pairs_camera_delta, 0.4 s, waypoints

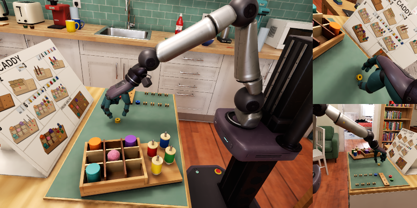R -150 36 705, -9 85 52, -96 6 -27, 36, tips 15 22 124, 24 72 126, 7 73 125, -10 41 66, -21 39 59. Base. Camera 1310, 10 -85 -52

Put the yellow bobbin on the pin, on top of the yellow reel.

position x=-1 y=+19 z=+12 rotation rx=+0.1 ry=+0.3 rz=-0.1 grip=-4 thumb thumb_x=+0 thumb_y=+1 thumb_z=+0 index index_x=-1 index_y=-1 index_z=-1 middle middle_x=+0 middle_y=-2 middle_z=+0 ring ring_x=+0 ring_y=+0 ring_z=+0 little little_x=+0 little_y=+0 little_z=-1 | base forward=+0 left=+0 turn_left=+0.0
